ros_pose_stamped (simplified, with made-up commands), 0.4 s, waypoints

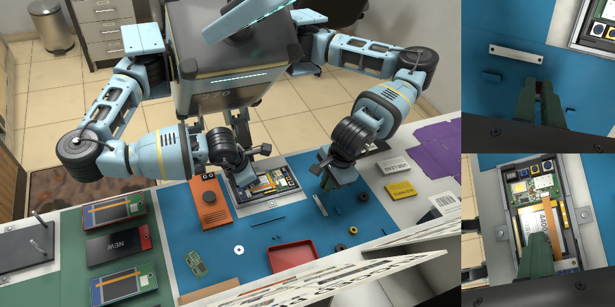R 418 -21 32, -1 50 -86, 100 3 0, 0. L 496 160 38, 0 -2 -100, -100 -3 0, 9. Base. Camera 882 -269 770, -60 22 -77, 30 95 4
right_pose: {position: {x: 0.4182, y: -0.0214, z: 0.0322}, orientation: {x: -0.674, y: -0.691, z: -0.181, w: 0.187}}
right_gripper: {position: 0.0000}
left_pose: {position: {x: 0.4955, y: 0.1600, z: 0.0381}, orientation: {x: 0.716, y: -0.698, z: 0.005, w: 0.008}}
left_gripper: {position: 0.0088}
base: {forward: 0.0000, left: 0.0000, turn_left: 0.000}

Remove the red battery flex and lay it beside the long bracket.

right_pose: {position: {x: 0.4173, y: -0.0179, z: 0.0214}, orientation: {x: -0.674, y: -0.692, z: -0.177, w: 0.189}}
right_gripper: {position: 0.0006}
left_pose: {position: {x: 0.5000, y: 0.1664, z: 0.0119}, orientation: {x: 0.716, y: -0.698, z: 0.006, w: 0.007}}
left_gripper: {position: 0.0003}
